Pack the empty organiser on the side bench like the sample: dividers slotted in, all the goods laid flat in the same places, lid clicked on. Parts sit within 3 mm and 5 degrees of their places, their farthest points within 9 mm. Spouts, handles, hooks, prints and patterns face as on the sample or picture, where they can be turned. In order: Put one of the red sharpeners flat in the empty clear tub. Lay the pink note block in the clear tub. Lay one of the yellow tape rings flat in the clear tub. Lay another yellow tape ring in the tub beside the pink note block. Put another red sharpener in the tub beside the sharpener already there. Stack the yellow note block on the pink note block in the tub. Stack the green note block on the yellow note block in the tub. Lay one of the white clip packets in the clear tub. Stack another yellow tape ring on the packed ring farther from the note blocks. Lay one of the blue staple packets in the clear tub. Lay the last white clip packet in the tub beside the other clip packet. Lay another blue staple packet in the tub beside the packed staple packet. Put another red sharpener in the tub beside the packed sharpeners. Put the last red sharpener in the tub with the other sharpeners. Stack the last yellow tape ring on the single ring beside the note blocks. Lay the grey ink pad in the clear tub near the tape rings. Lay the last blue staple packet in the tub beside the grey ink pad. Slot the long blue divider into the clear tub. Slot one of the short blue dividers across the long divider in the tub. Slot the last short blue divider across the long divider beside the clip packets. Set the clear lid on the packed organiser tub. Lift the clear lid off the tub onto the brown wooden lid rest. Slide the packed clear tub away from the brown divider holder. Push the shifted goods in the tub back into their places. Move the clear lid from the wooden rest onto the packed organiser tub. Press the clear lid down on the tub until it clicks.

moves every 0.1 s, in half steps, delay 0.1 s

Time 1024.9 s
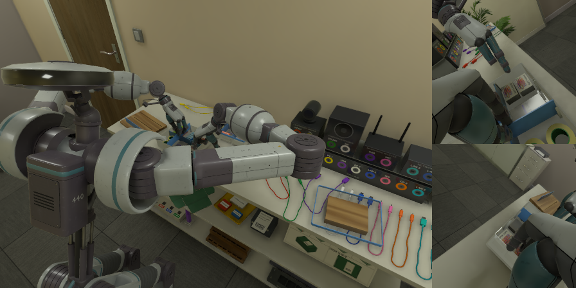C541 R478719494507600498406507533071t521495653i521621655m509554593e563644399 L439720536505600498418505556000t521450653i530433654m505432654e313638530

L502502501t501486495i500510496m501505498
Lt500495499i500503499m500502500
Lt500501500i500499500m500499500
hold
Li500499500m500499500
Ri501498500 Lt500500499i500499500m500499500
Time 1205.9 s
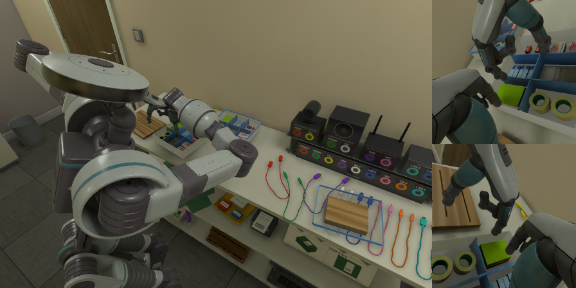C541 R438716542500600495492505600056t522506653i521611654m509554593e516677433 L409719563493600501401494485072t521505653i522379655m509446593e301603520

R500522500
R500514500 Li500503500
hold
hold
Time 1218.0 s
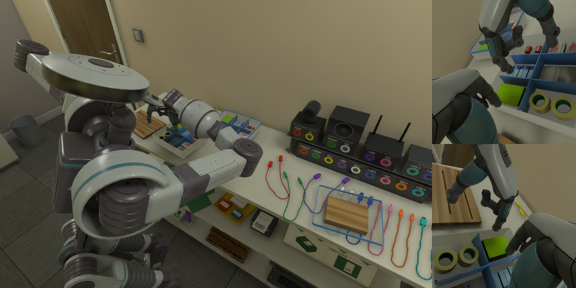C541 R438714535501600496493505600056t522506653i521610655m509554593e520674430 L409719563493600500401494485072t521505653i521380655m509446593e301603520

R490504445498502501500
R488504444496502501500e516502482 Li501503500
R490502445
R489502446496502499500
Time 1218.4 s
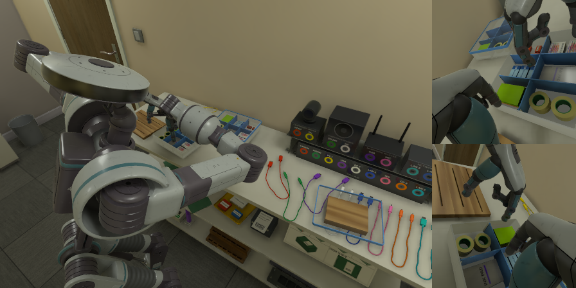C541 R436714522500600494495506600056t522506653i521610655m509554593e524676425 L409719563493600500401494485072t521505653i521379655m509446593e301603520

R490508451
R493514460
R497526476
R499536491
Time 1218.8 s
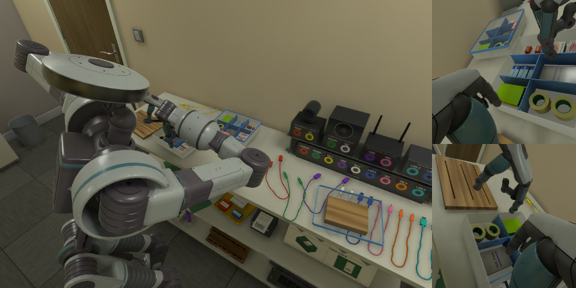C541 R434716512500600493496507600056t522506653i521610655m509554593e526678421 L409719563493600500401493485072t521505653i521379654m509446593e301603520

R500540500e498514493
R500536500e497510495
R502524501
R499516502
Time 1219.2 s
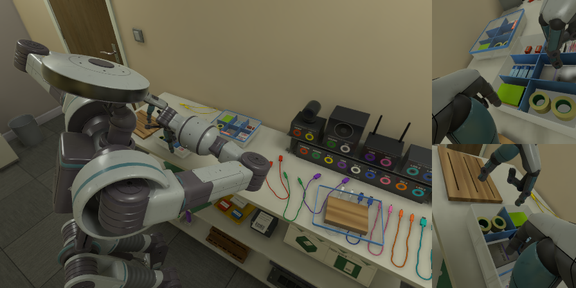C541 R434724512500600493496507600056t522506653i521610655m509554593e526681419 L409719563493600501401493485072t521505653i522379654m509446593e301603520

Li500504501
R499502502
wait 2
R502502501
hold
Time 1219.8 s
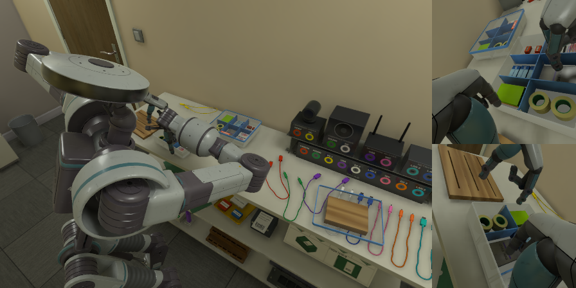C541 R434725512500600493495507600056t522506653i521610655m509554593e526682419 L409719563493600501401493485072t521505653i521379654m509446593e301603520

R499506502
R499508502
R499510502e493516496
R500510500e490526493
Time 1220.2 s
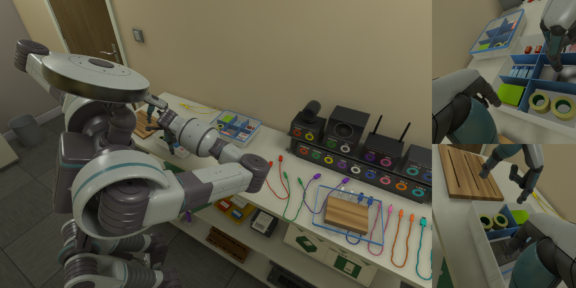C541 R434726512500600493495507600056t522506653i521610655m509554593e526682418 L409719563493600500401493485072t521505653i521379654m509446593e301603520

R500510500e488532492
R500508500500502500500e488530492 Li501504501
R499506502e491520495 Li501504502
R501508502498500499500
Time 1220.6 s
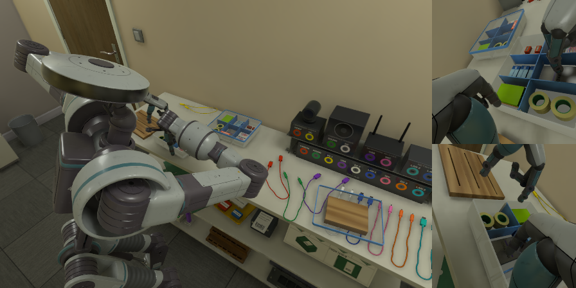C541 R434727512500600493496507600056t522506653i521610655m509554593e524689417 L409719563493600501401493485072t521505653i521379654m509446593e301603520

Ri501501500
hold
hold
R500506500 Li501503500
hold
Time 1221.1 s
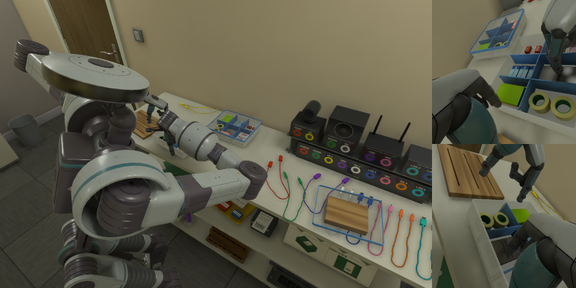C541 R434727512500600494496506600056t522506653i521610655m509554593e523689416 L409719563493600500401493485071t521505653i521380656m509446593e302603520

R501506498
R501506496
R501506496
R501506496
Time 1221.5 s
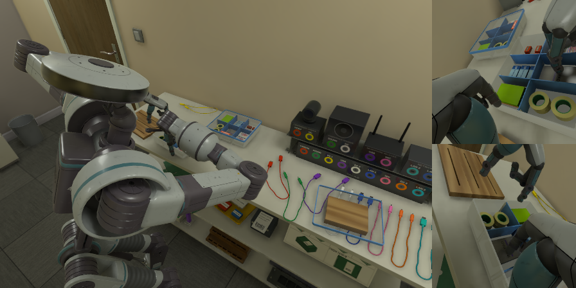C541 R434727511500600494496506600057t522506653i521612655m509554593e523689416 L409719563493600501401493485072t521505653i521379655m509446593e301603520

hold
Li501503500
Ri501497500
Ri501496500
R501502498
R501498498i500496500
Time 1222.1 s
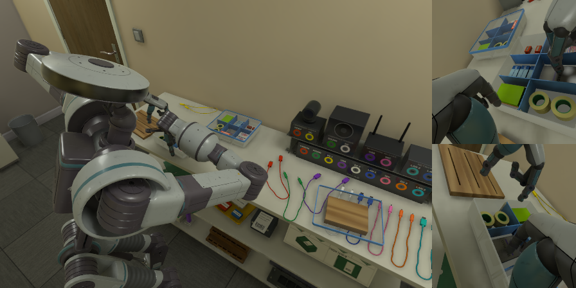C541 R434727511500600494496506600057t522506653i522613654m509554593e524690416 L409719563493600501401493485072t521505653i521379654m509446593e301603520

R502486501i500497500
R501474502
R499462502i500501500 Li501504501
R499458502
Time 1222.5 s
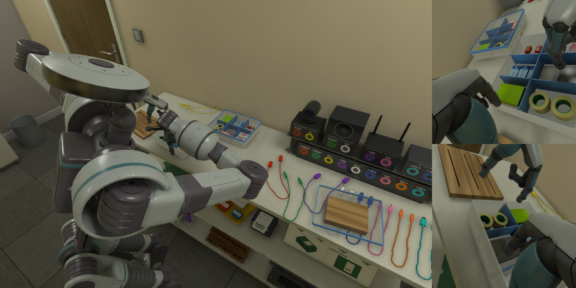C541 R434724510500600493496507600055t522506653i522609654m509554593e524688416 L409719563493600501401493485072t521505653i521379654m509446593e301603520

R499460502 Li501504502
R499468502
R500478500
R499486502
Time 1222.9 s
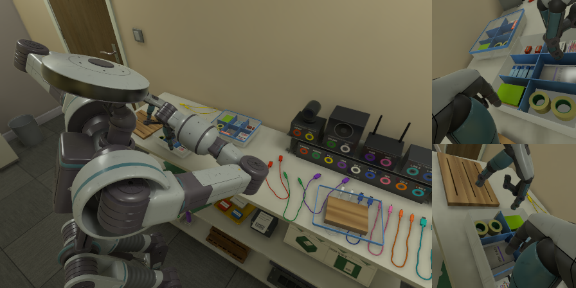C541 R434716510500600493496507600056t522506653i522610654m509554593e524685419 L409719563493600501401493485072t521505653i521379655m509446593e301603520

hold
hold
hold
R502500501
hold
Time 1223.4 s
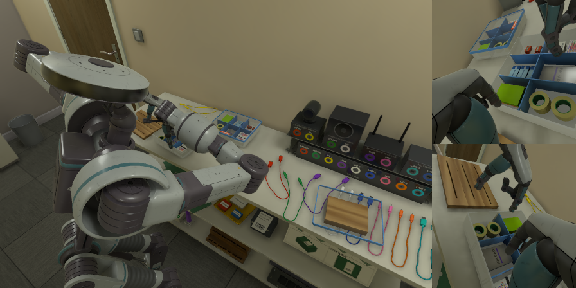C541 R434714510500600492496508600056t522506653i522610654m509554593e524684419 L409719563493600501401494485072t521505653i521380655m509446593e301603520

Re504494499 Li501503500
hold
hold
hold
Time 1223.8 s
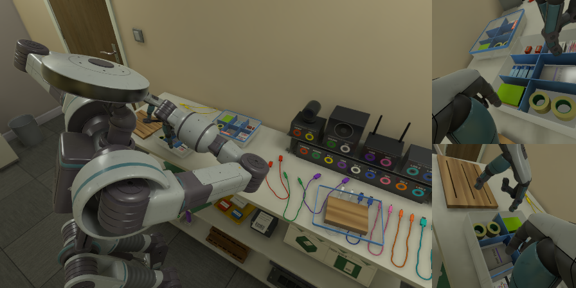C541 R434714510500600492496508600056t522506653i522610654m509554593e525683419 L409719563493600501401493485072t521505653i522379654m509446593e301603520

hold
L498506499
L498504499
L498500501
L498494499
L498484499
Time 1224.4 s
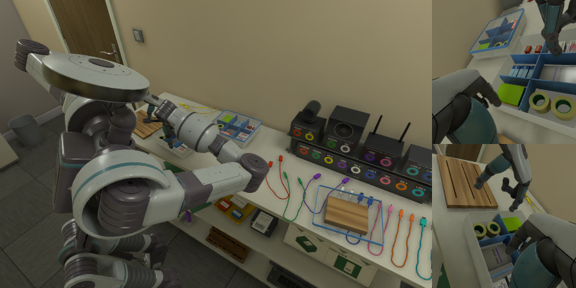C541 R434714510500600492496508600056t522506653i522610654m509554593e525683419 L409719563492600500401493485072t521505653i522380654m509446593e302603520

L500476500i500500501
R501500498 L500476500i499498500
L500484500i499498499
L499492502
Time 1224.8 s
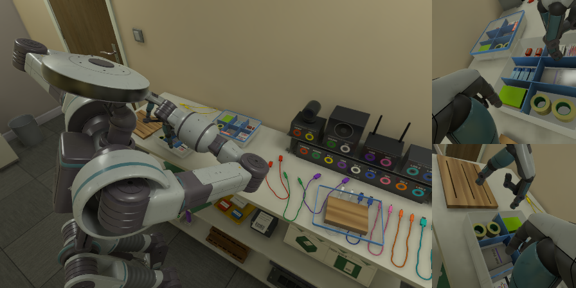C541 R434714510500600492496508600056t522506653i522610654m509554593e525683419 L409715563491600500402491485071t521505653i522381655m509446593e301601519

hold
Li500499500
hold
R502500499t500503500i500496500 Lt500497500i500503500
R511500493500502500500t500506500i500493500 L504500501500508500500t500494500i500506500
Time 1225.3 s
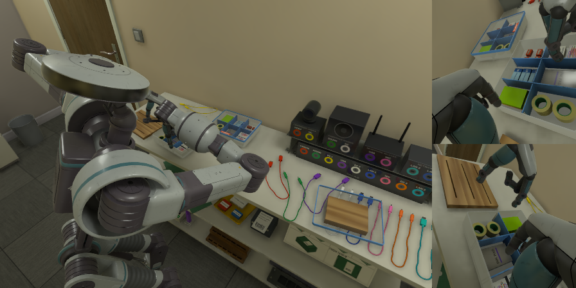C541 R434714510500600492496508600056t522506653i522610654m509554593e525683419 L409713564491600500402491485072t521505653i521379654m509446593e301601518

R526500483500504500500t500509500i500490500 L510500503500516500500
R552500466501510502500t500511500i500489500e542486452 L519502508500530500500t500494500i500506500
R576500450501514502500t500512500i500489500e558480426 L528500511498546499500t500499500i500502500
R597500436501516502500t499511500i500489500e562490402 L537500516499562498500t500492501i500508501m500500499
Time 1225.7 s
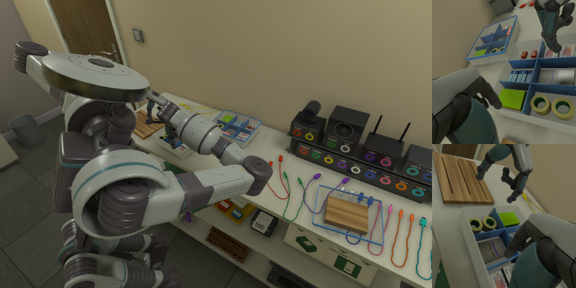C541 R440714506500600493500507600042t522514653i522600654m509554593e529682414 L411714564491600501400491497062t521499653i521386654m509446593e301606520

R608502429499518502500t500510500i501490500e561500385 L542502519499568498500t500498500i500502500m500499500
R613502424499520502500t500508500i500496500e555500377 L539502516498564499500t500496500i500504500m500500499
R615500425499520502500t500502500i500497500e548496370 L533500514499554502500t501490500i501510500m500500497
R613500424499520502500t500502500i500498500e541492366 L522502511499538502500t500501500i500498500m500500501
